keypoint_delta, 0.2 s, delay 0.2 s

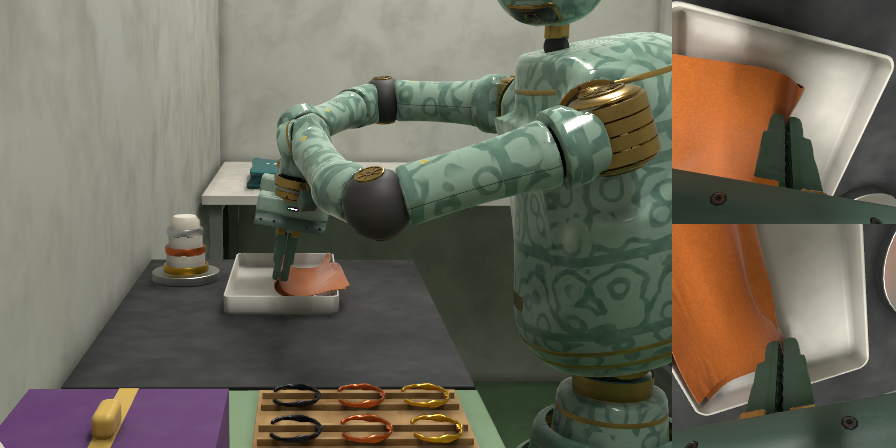R -92 354 1687, -18 98 0, -98 -18 -3, 2. L -83 356 1499, -18 98 -1, -98 -18 -4, 2. Base. Camera 1207, 0 18 98, 100 -1 0

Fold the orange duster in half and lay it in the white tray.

R470523499499500499490497499 L471525497488497499496500499 B500500500
